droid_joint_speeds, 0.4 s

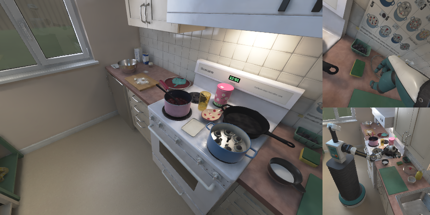R joints 27 62 63 32 -72 37, 408 -760 1094, 0 -1 -100, 50 -87 0, 16, tips 15 25 124, 15 69 125, 6 44 74, -10 40 65, -21 39 59. Torso joints 449. Base. Head 2 38. Camera 78 -3 1564, 79 3 -62, 3 -100 0

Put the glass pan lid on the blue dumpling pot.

[0.00, 0.00, 0.00, 0.00, 0.00, 0.00, 0.84, 0.000, 0.000, 0.000, 0.000, 0.000, 0.000, 0.000, 0.000, 0.000, 0.000, 0.000, 0.000, 0.000, 0.000, 0.000, 0.000, -0.078, -0.160, 0.101, 0.00, 0.00]
